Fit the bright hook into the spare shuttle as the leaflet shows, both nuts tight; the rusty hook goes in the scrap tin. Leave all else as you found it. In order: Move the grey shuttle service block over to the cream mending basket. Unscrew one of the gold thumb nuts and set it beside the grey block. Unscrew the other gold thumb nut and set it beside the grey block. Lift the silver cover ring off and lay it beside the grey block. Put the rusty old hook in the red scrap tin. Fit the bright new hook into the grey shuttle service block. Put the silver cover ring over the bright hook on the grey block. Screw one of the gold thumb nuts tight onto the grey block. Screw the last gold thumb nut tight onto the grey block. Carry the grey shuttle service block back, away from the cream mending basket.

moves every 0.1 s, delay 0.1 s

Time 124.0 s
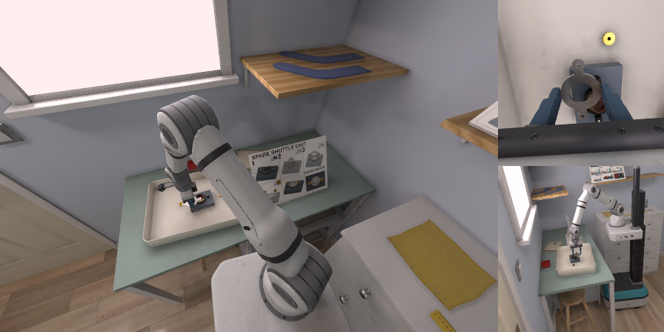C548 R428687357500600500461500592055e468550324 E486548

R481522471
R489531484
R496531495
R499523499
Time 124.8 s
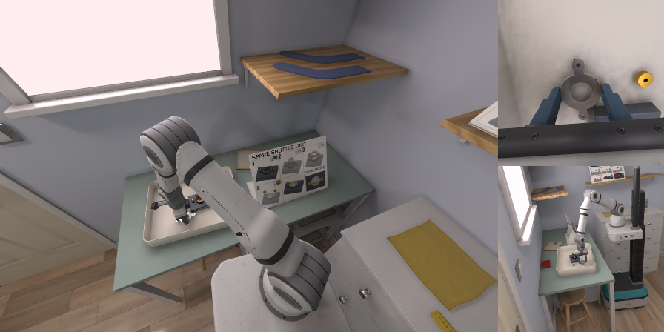C548 R423702348500600499461501592055e459560323 E486548

R500505500
hold
R500500500
hold
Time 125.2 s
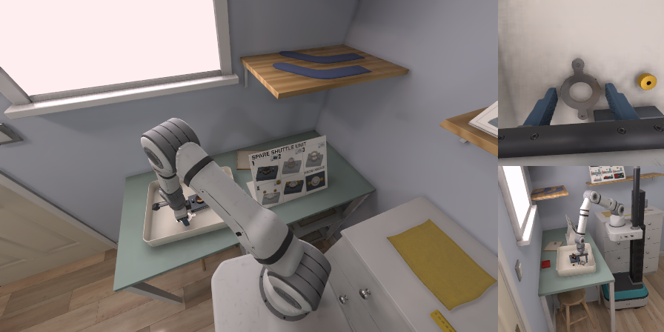C548 R423704348499600499461500592066e458562324 E486548

hold
R500494500
R500488500500502500470
R500480500500511500500
R501475500500523499500
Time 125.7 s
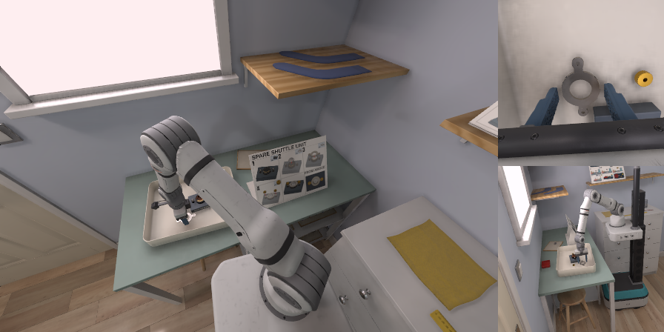C548 R423701348499600500463500593058e459560323 E486548

R503469503500535499500
R505467507500543500500
R511473515500547500500
R516484523500549500500
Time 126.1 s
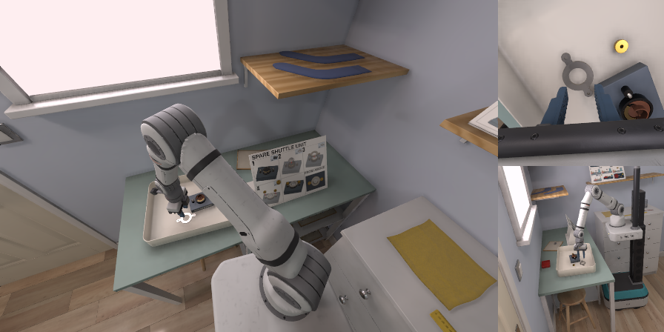C548 R424688350499600500512500599036e464552321 E486548

R521493531500549499500
R523498535500548500500
R522500534500544500500
R520500529500539500500
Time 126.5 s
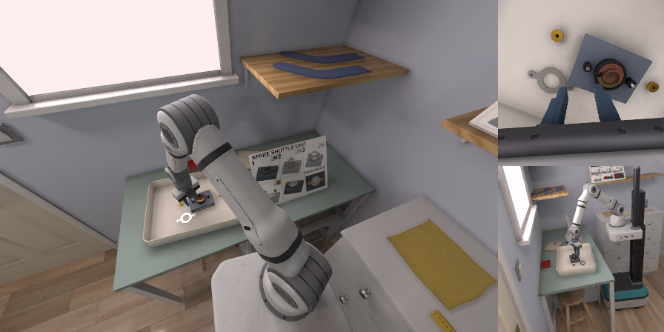C548 R432686363500600500571500570036e471549326 E486548

R515500521500529500500
R510499514500519500500
R504500507500509500500
R501500503
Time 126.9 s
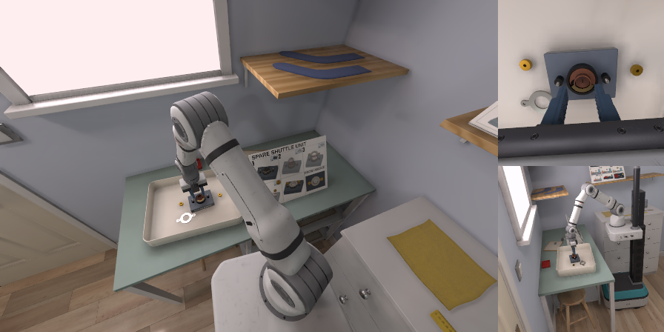C548 R437686370500600500592500540036e475550331 E486548

R500500500
hold
hold
R500506500500499500497
R500511500
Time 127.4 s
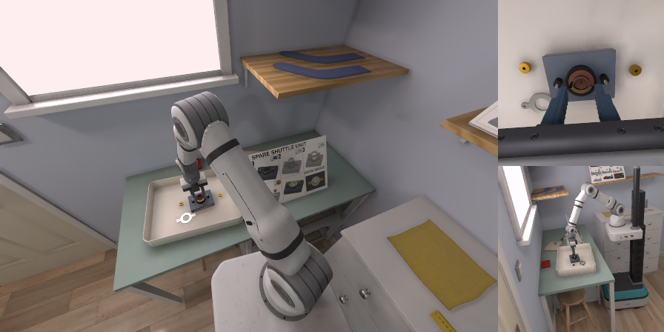C548 R438686371500600500592500539036e475550332 E486548

R500514500
R500512500
R500510499
R500508500
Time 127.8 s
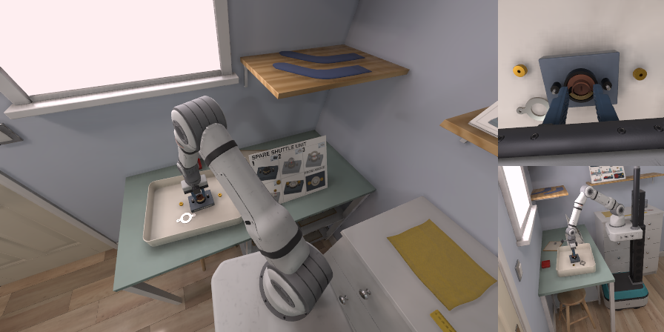C548 R438691371500600500592500540033e473554333 E486548

R500505500
hold
hold
R500499500500500500487
R500500500
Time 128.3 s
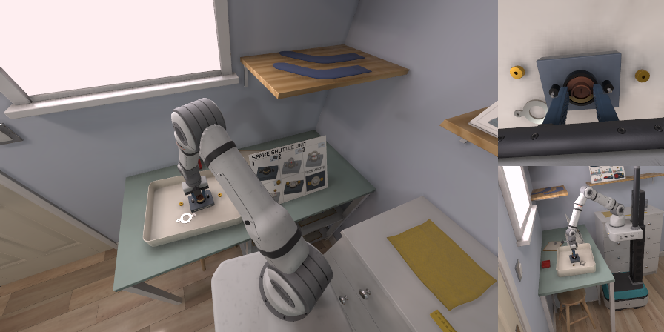C548 R438693371500600500592500540033e473555334 E486548

hold
hold
hold
R500500500500500500493
R500500500500500500504
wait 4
R500495500
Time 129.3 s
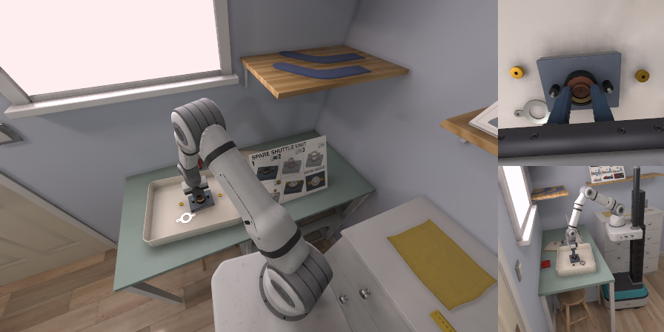C548 R438693371500600500592500540026e473555334 E486548

R500488500
R500479500501500502500
R499474503502501503500
R493473518503503505500
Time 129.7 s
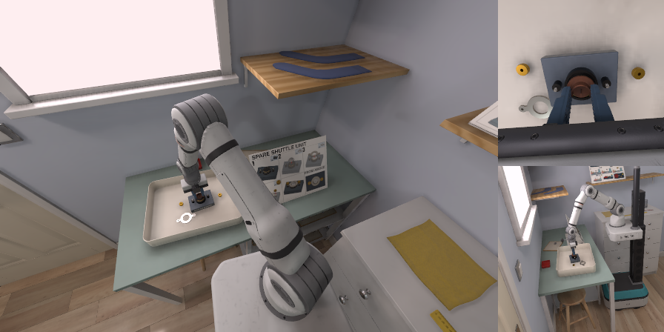C548 R438687371498600501592501540026e474552333 E486548

R486477536504504507500
R482484548504504508500
R481490552505503508500
R480493553505503508500
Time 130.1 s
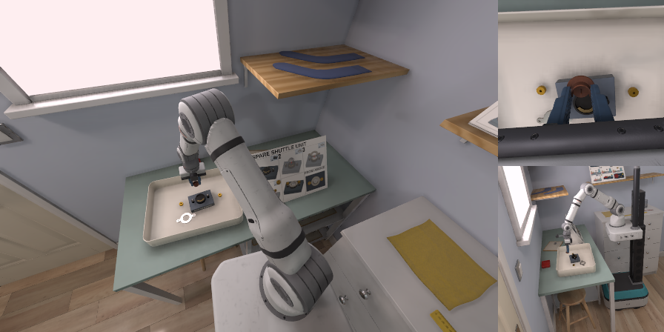C548 R432679385490599506593508535026e478550333 E486548

R479495553505504507500
R480497553505504506500
R480499552504503505500
R480501552503502503500
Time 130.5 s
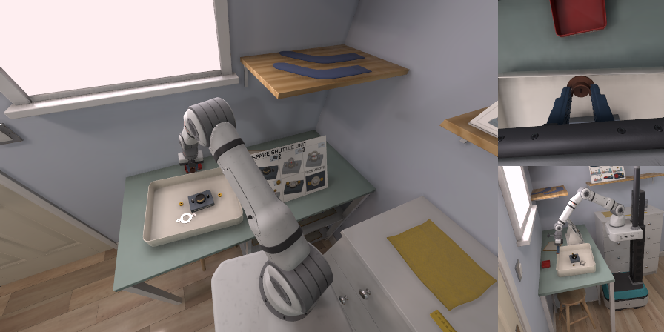C548 R423678407481597513594514531026e478558341 E486548

R480503552502502502500
R480507551501502501500
R481510548
R485519538501502500500
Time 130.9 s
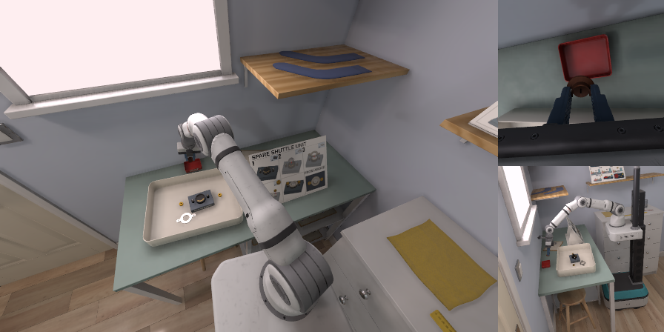C548 R415679427480597515595515529026e475575350 E486548

R490526525
R495525512501501501500
R498518504
R500509501
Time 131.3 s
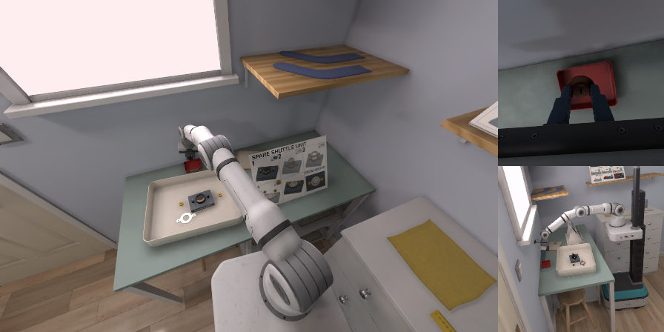C548 R412689436479597516595516527026e473597355 E486548

hold
hold
hold
hold
R501505497501501496500
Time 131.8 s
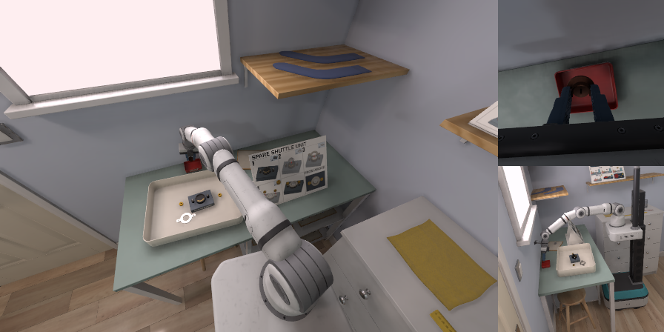C548 R411690436479597516595516527026e473599356 E486548

R502511494502502493500
R502518494503501492500
R502520496502501494500
R501519498
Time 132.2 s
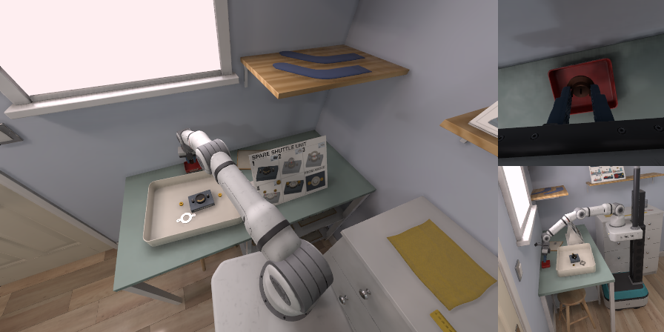C548 R412695435488597519596507526026e471601355 E486548

R500514499
R500510499
R500507500500500500510
hold
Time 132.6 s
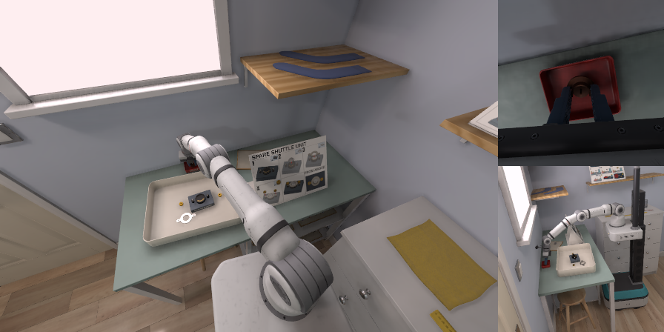C548 R412701434489598519596506526026e470606354 E486548

R500501500
hold
hold
hold
R500490500
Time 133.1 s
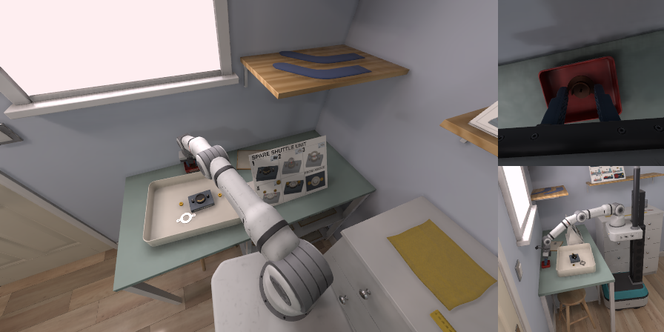C548 R412702434489598519596506526036e470607354 E486548

R502479500500500500520
R510472502499499499500
R522475504498498498500
R537485509497497497500
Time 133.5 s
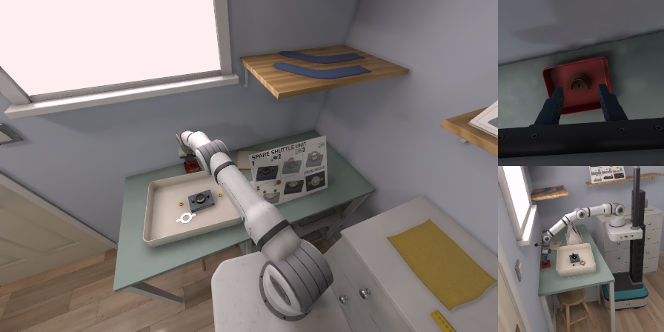C548 R415694435490598518596505527052e471601355 E486548

R549495512496497496500
R556502514496497496500
R557503515496497496500
R557503514496497497500
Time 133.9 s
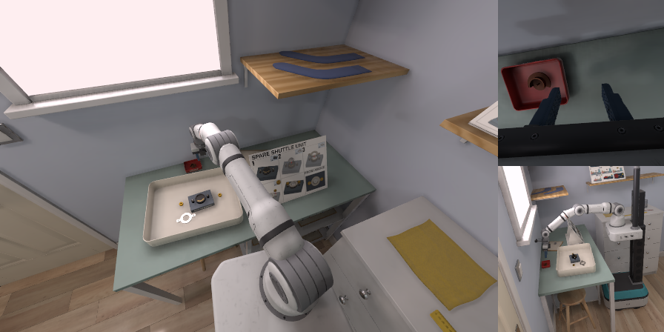C548 R434692440494599513595502531056e479594358 E486548

R556502514496497497500
R556502513495497497500
R556502513495497497500
R556502512496498498500
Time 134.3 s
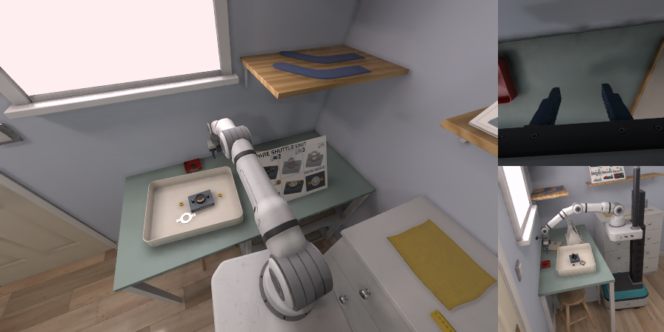C548 R457693446498600506594500535056e490593364 E486548

R556502511497498499500
R556502511498499499500
R557503510
R557504509499500499500
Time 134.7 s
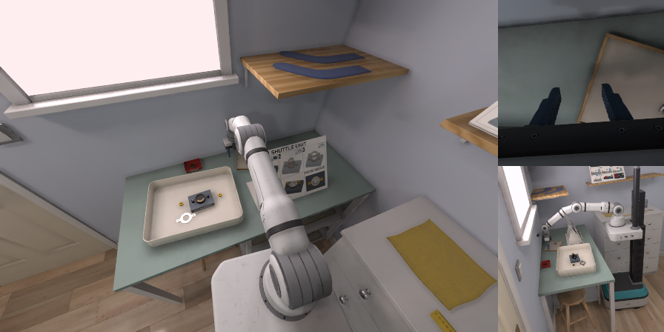C548 R479694451499600502593500537056e501594368 E486548

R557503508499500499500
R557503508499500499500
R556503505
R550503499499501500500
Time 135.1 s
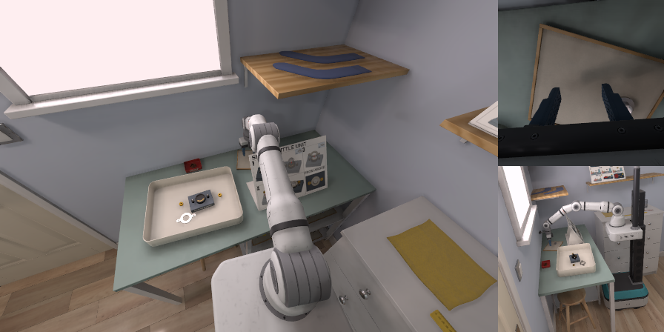C548 R502696454500600501593500537056e513594371 E486548

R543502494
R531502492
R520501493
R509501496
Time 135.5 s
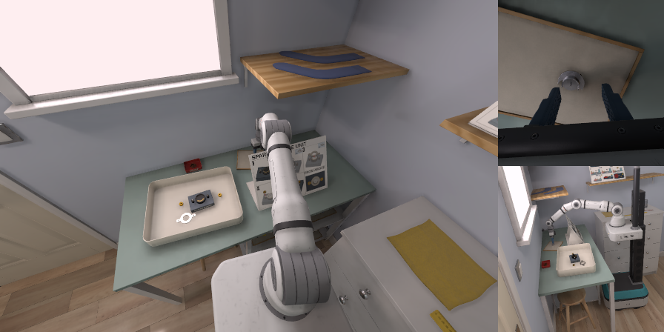C548 R517697452499600500593500536056e523591371 E486548

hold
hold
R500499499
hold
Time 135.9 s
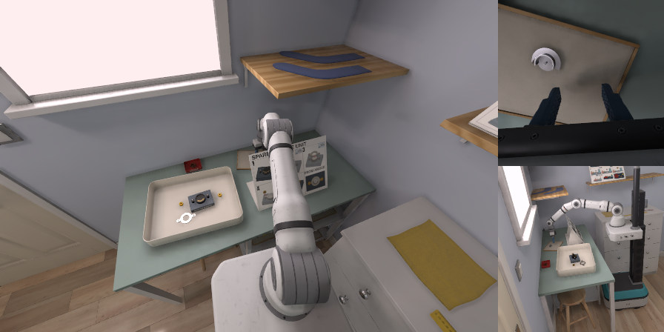C548 R519697451500600500593500536056e524590371 E486548

R497499501
R487500505
R477499509
R470498511500499499500
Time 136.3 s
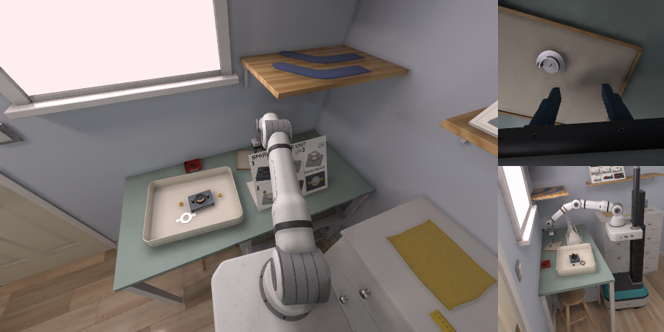C548 R516697453500600500593500536056e523591371 E486548

R471498511
R476499509
R485500506
R492500502
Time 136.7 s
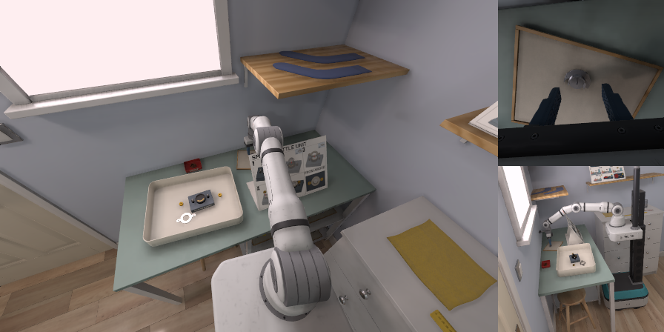C548 R506696456501600500593499537056e517598372 E486548

hold
R500499500
hold
hold
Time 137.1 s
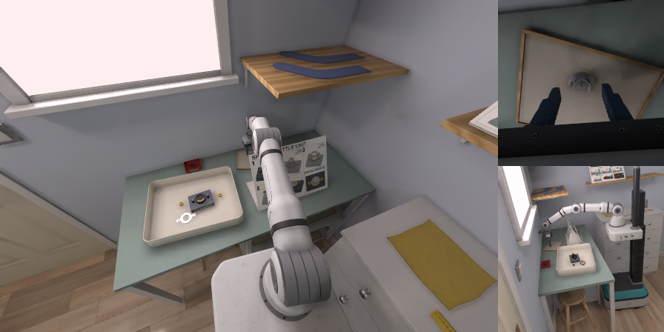C548 R504696457501600500593499537056e516600372 E486548

hold
R501502500500511500479
R501504499500521500500
R501505499500526501500
R500505499500524501500
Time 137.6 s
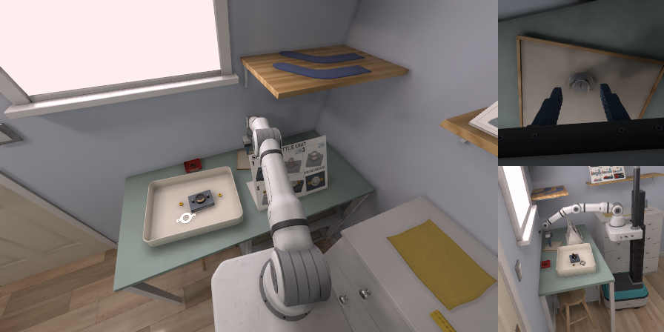C548 R504697457501600500597499524047e516600372 E486548

R501508499500516500500
R500512499500507500500
R500512499
R500508500
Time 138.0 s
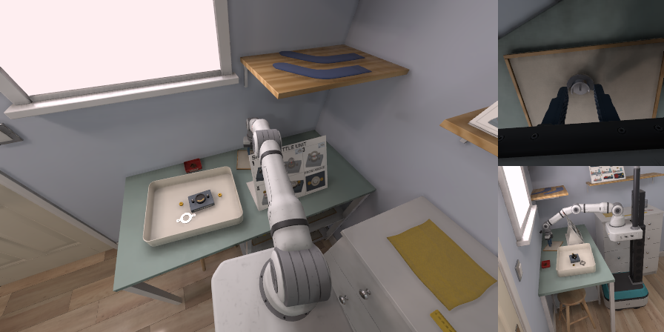C548 R505701456500600500600500500035e516603373 E486548

hold
R500501500
hold
hold
hold
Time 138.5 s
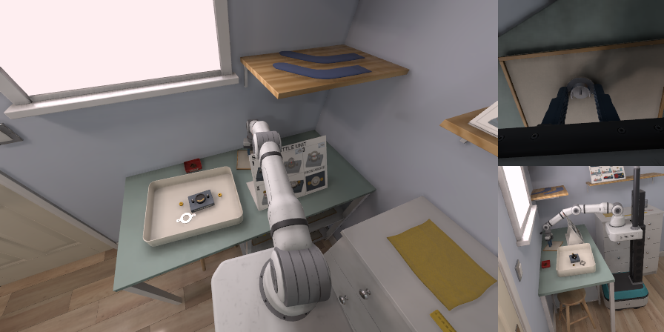C548 R505702457500600500600500500035e516604373 E486548

R500501499
R500502499
R500500500
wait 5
R500500499500500500483
hold
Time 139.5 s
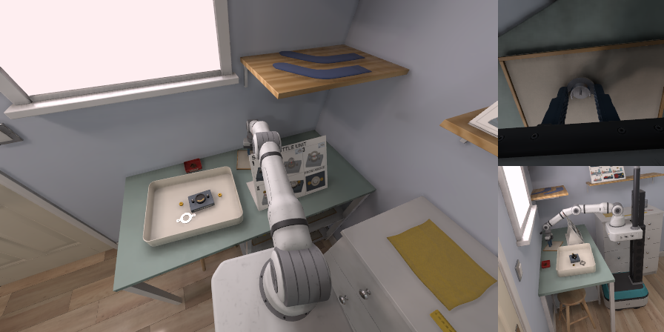C548 R505702457500600500600500500035e516604373 E486548

hold
hold
hold
hold
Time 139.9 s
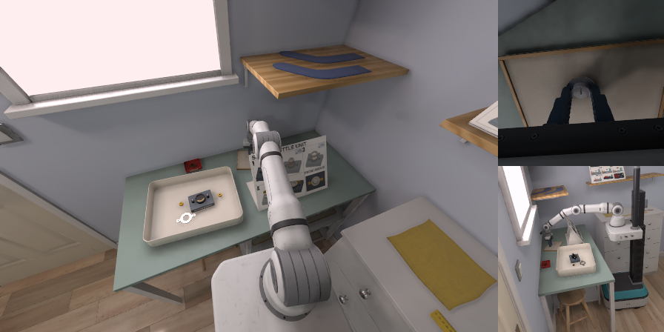C548 R505702456500600500600500500026e516604373 E486548

R500494500
R497488500500500500490
R488481497500498500500
R475479493500497500500
R461481489500496500500
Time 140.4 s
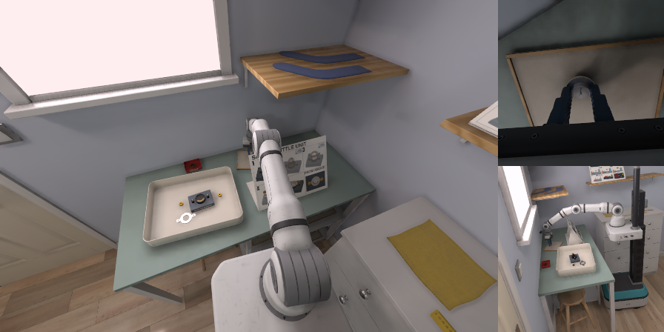C548 R503699456500600500600500501026e515600372 E486548

R451483486499495500500
R449484481499495500500
R450483477500495500500
R454480471500495500500
